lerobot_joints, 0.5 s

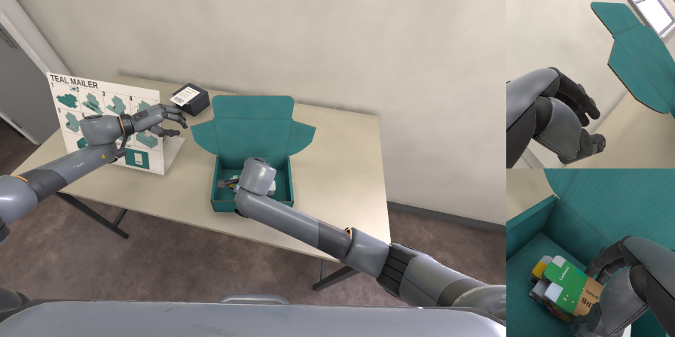R joints 22 20 -60 101 -5 -78 68, 501 13 867, -1 -1 -100, 100 2 -1, 54, tips 17 10 124, 27 80 125, 6 81 124, -16 81 121. L joints 34 60 -58 64 -5 51 63, 638 254 972, 33 -56 -77, -39 66 -64, 20, tips 17 -28 123, 25 -65 124, 6 -65 124, -14 -65 121. Torso joints 745. Base. Head 1 55. Camera 122 2 1489, 57 1 -82, 2 -100 0
{"right_j1.pos": 22.2, "right_j2.pos": 19.9, "right_j3.pos": -59.8, "right_j4.pos": 100.8, "right_j5.pos": -4.9, "right_j6.pos": -78.4, "right_j7.pos": 67.6, "right_grip.pos": 56, "right_thumb_x.pos": 16.7, "right_thumb_y.pos": 10.4, "right_thumb_z.pos": 123.7, "right_index_x.pos": 26.6, "right_index_y.pos": 80.1, "right_index_z.pos": 124.7, "right_middle_x.pos": 5.6, "right_middle_y.pos": 81.2, "right_middle_z.pos": 124.3, "right_ring_x.pos": -15.6, "right_ring_y.pos": 80.6, "right_ring_z.pos": 120.5, "left_j1.pos": 34.0, "left_j2.pos": 59.9, "left_j3.pos": -57.7, "left_j4.pos": 63.6, "left_j5.pos": -5.1, "left_j6.pos": 50.8, "left_j7.pos": 62.9, "left_grip.pos": 21, "left_thumb_x.pos": 16.7, "left_thumb_y.pos": -28.2, "left_thumb_z.pos": 123.2, "left_index_x.pos": 25.1, "left_index_y.pos": -64.7, "left_index_z.pos": 124.5, "left_middle_x.pos": 5.6, "left_middle_y.pos": -65.0, "left_middle_z.pos": 124.3, "left_ring_x.pos": -14.2, "left_ring_y.pos": -65.5, "left_ring_z.pos": 121.1, "t1.pos": 745.4, "forward.pos": 0.0, "left.pos": 0.0, "turn_left.pos": 0.0, "pan.pos": 1.1, "tilt.pos": 55.2}

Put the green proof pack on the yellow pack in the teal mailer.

{"right_j1.pos": 21.8, "right_j2.pos": 19.8, "right_j3.pos": -60.2, "right_j4.pos": 99.6, "right_j5.pos": -5.5, "right_j6.pos": -77.2, "right_j7.pos": 68.0, "right_grip.pos": 40, "right_thumb_x.pos": 18.1, "right_thumb_y.pos": 24.5, "right_thumb_z.pos": 122.7, "right_index_x.pos": 27.6, "right_index_y.pos": 71.1, "right_index_z.pos": 123.8, "right_middle_x.pos": 5.6, "right_middle_y.pos": 78.6, "right_middle_z.pos": 123.6, "right_ring_x.pos": -17.6, "right_ring_y.pos": 78.6, "right_ring_z.pos": 120.5, "left_j1.pos": 34.0, "left_j2.pos": 59.9, "left_j3.pos": -57.7, "left_j4.pos": 63.6, "left_j5.pos": -5.1, "left_j6.pos": 50.8, "left_j7.pos": 62.9, "left_grip.pos": 21, "left_thumb_x.pos": 16.9, "left_thumb_y.pos": -28.4, "left_thumb_z.pos": 123.3, "left_index_x.pos": 25.0, "left_index_y.pos": -65.0, "left_index_z.pos": 124.4, "left_middle_x.pos": 5.6, "left_middle_y.pos": -64.4, "left_middle_z.pos": 124.0, "left_ring_x.pos": -14.6, "left_ring_y.pos": -65.4, "left_ring_z.pos": 121.1, "t1.pos": 745.4, "forward.pos": 0.0, "left.pos": 0.0, "turn_left.pos": 0.0, "pan.pos": 1.1, "tilt.pos": 55.2}
